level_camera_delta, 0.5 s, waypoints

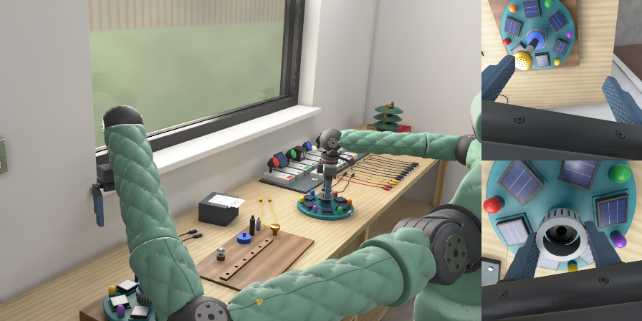R 359 731 1857, 0 100 0, -6 0 -100, 56. L -242 495 1075, 0 100 0, -81 0 -59, 110. Base. Camera 804, 1 31 95, 100 -4 0

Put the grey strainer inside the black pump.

R500513500500500500494 L500500500500500500500 B500500500
